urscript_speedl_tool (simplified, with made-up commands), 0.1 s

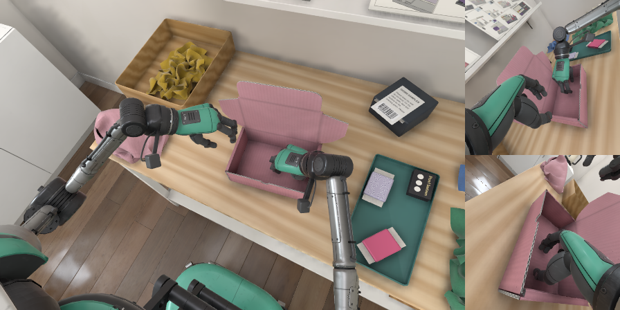R 16 758 312, 5 99 14, -85 -3 52, 43, tips 13 18 124, 23 77 125, 6 76 125, -10 41 65, -21 39 58. L -143 590 344, 24 97 7, -95 25 -20, 36, tips 15 -21 124, 24 -72 126, 6 -72 125, -10 -40 66, -21 -39 59. Base. Camera 776, -17 88 45, 98 19 0

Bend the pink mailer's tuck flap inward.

right: speedl(in_tool([0.000, 0.000, 0.000, 0.00, 0.00, 0.00]), a=5)
right: rq_move(138)
right: set_thumb([0.000, 0.000, 0.000])
right: set_index([0.000, 0.000, 0.000])
right: set_middle([0.000, 0.000, 0.000])
right: set_ring([0.000, 0.000, 0.000])
right: set_little([0.000, 0.000, 0.000])
left: speedl(in_tool([0.008, -0.041, -0.098, 0.22, -0.15, -0.68]), a=5)
left: rq_move(161)
left: set_thumb([0.000, 0.000, 0.000])
left: set_index([0.000, 0.000, 0.000])
left: set_middle([0.000, 0.000, 0.000])
left: set_ring([0.000, 0.000, 0.000])
left: set_little([0.000, 0.000, 0.000])
set_base([0.000, 0.000, 0.00])
